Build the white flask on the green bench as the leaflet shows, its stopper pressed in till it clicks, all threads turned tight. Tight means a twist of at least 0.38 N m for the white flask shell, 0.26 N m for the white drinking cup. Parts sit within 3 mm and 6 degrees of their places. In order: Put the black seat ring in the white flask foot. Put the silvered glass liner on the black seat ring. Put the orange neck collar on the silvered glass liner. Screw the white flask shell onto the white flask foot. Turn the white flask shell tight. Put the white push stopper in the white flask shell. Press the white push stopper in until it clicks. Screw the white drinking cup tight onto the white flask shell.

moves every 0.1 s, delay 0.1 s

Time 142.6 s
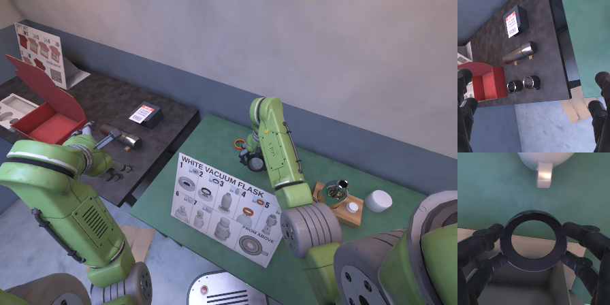C555 R525659357500600500596499470061t519461646i518538646m482538646r482462646e541607282 L418607333479573564558563448126t518574647i518426647m482426647r482574647e444628255

B494506453
B493506446
B492507440
B491508434
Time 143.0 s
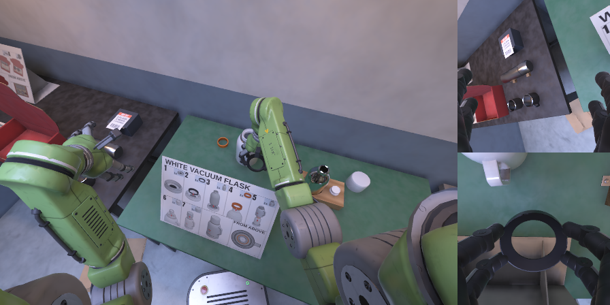C555 R525659358500600500596500470061t519461646i518538646m482538646r482462646e541607283 L418607333479573565558563448126t518574647i518426647m482426647r482574647e444628256

B491509429
L500499498 B490509425
B489510422
B489510420
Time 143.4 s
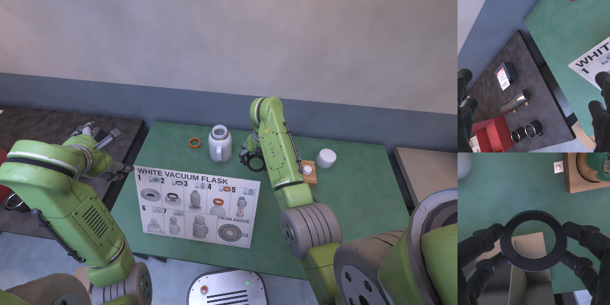C555 R525659358500600500596500470061t519461646i518538646m482538646r482462646e541607283 L418607333479573564558563448126t518574647i518426647m482426647r482574647e444628256

B489510418
B489510417
B489510418
B489510419
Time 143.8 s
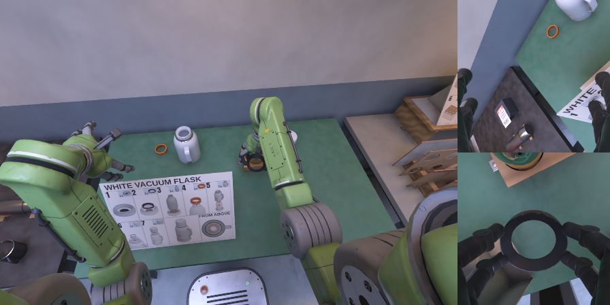C555 R525659358500600500596500470061t519461646i518538646m482538646r482462646e541607283 L418607333479573565558563448126t518574647i518426647m482426647r482574647e444628256

B490510421
B490510423
B490509427
B491508432
